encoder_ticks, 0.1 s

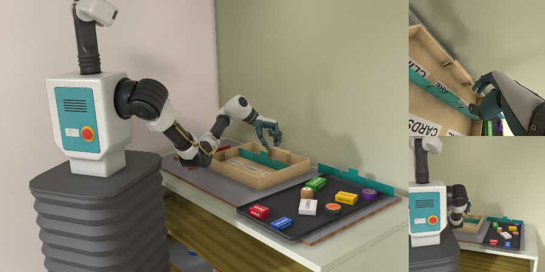R joints 37 6 73 -33 -81 21, 585 -398 112, -13 -37 -92, 83 -55 10, 31, tips 15 23 124, 24 70 126, 7 69 125, -10 40 62, -22 39 55. Torso joints 428. Base. Camera -1100 -863 689, 87 40 -29, 40 -92 -6
2472,2120,2876,1672,1132,2289,31,15,23,124,24,70,126,7,69,125,-10,40,62,-22,39,55,428,0,0,2048

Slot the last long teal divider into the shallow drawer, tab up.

2444,2220,2914,1796,1143,2259,30,15,24,124,24,69,126,7,69,125,-10,40,64,-21,39,58,428,0,0,2048
